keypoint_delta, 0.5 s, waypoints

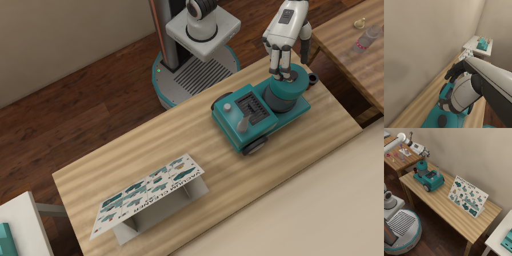R 295 723 456, 35 87 -36, -70 -1 -71, 68, tips 21 22 177, 34 111 178, 9 112 178, -14 57 94, -30 55 84. Base. Camera 1133, -4 94 34, 100 4 0

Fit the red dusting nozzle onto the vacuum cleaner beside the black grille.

R644599617504493471477495490t500500500i500500500r500500499l500500500 B500500500
